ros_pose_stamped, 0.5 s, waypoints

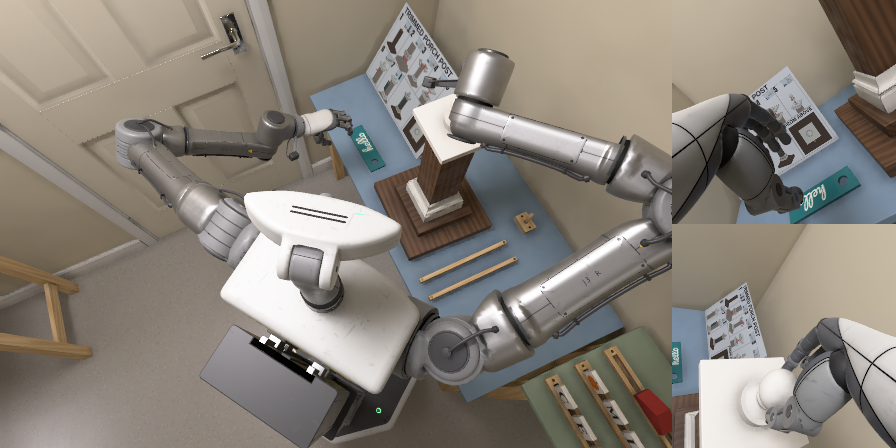R 564 -26 1210, -1 -1 -100, 97 23 -1, 28, tips 14 20 134, 16 80 135, 7 47 69, -11 45 61. L 542 301 859, 31 -21 -93, -76 53 -37, 54, tips 13 -16 134, 25 -86 135, 6 -86 135, -11 -86 131. Base. Camera -39 -141 1997, 27 25 -93, 51 -85 -8
right_pose: {position: {x: 0.5637, y: -0.0258, z: 1.2096}, orientation: {x: -0.620, y: -0.784, z: 0.006, w: 0.003}}
right_gripper: {position: 0.0277}
right_thumb: {thumb_x: 0.0135, thumb_y: 0.0199, thumb_z: 0.1341}
right_index: {index_x: 0.0164, index_y: 0.0801, index_z: 0.1352}
right_middle: {middle_x: 0.0072, middle_y: 0.0475, middle_z: 0.0695}
right_ring: {ring_x: -0.0106, ring_y: 0.0450, ring_z: 0.0612}
left_pose: {position: {x: 0.5421, y: 0.3006, z: 0.8594}, orientation: {x: -0.454, y: 0.871, z: -0.167, w: 0.088}}
left_gripper: {position: 0.0536}
left_thumb: {thumb_x: 0.0130, thumb_y: -0.0162, thumb_z: 0.1337}
left_index: {index_x: 0.0254, index_y: -0.0858, index_z: 0.1351}
left_middle: {middle_x: 0.0062, middle_y: -0.0860, middle_z: 0.1354}
left_ring: {ring_x: -0.0110, ring_y: -0.0859, ring_z: 0.1314}
base: {forward: 0.0000, left: 0.0000, turn_left: 0.000}

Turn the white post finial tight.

right_pose: {position: {x: 0.5630, y: -0.0252, z: 1.2092}, orientation: {x: -0.420, y: -0.908, z: 0.008, w: -0.002}}
right_gripper: {position: 0.0318}
right_thumb: {thumb_x: 0.0132, thumb_y: 0.0165, thumb_z: 0.1342}
right_index: {index_x: 0.0162, index_y: 0.0832, index_z: 0.1352}
right_middle: {middle_x: 0.0072, middle_y: 0.0475, middle_z: 0.0718}
right_ring: {ring_x: -0.0106, ring_y: 0.0450, ring_z: 0.0634}
left_pose: {position: {x: 0.5421, y: 0.3002, z: 0.8597}, orientation: {x: -0.453, y: 0.871, z: -0.168, w: 0.088}}
left_thumb: {thumb_x: 0.0131, thumb_y: -0.0165, thumb_z: 0.1337}
left_index: {index_x: 0.0254, index_y: -0.0856, index_z: 0.1351}
left_middle: {middle_x: 0.0063, middle_y: -0.0854, middle_z: 0.1353}
left_ring: {ring_x: -0.0110, ring_y: -0.0856, ring_z: 0.1314}
